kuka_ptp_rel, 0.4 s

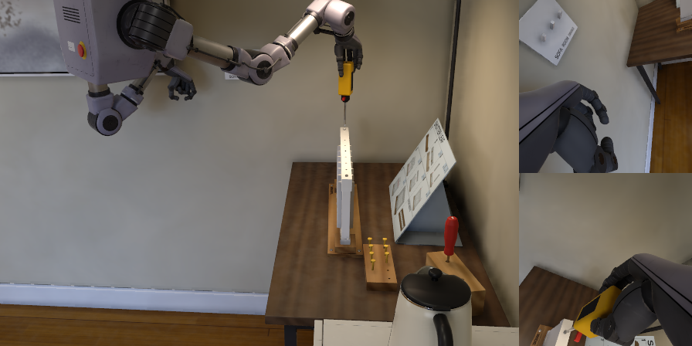R joints 60 -2 63 17 -90 -26, 721 -198 436, 0 0 -100, 85 53 0, 35, tips 15 22 124, 23 72 125, 5 73 126, -13 73 121, -32 67 109. L joints -3 2 139 0 -106 -1, 369 286 306, -12 5 -99, -99 0 12, 9, tips 15 -29 108, 22 -63 109, 5 -43 74, -11 -40 66, -27 -37 60. Torso joints 673. Base. Camera -623 -1579 853, 54 75 -37, 80 -59 -3

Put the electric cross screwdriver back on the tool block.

R: PTP_REL {A1 0.66, A2 -0.09, A3 0.08, A4 -0.07, A5 -0.70, A6 0.27}
R: GRIP(19.9)
L: GRIP(9.1)
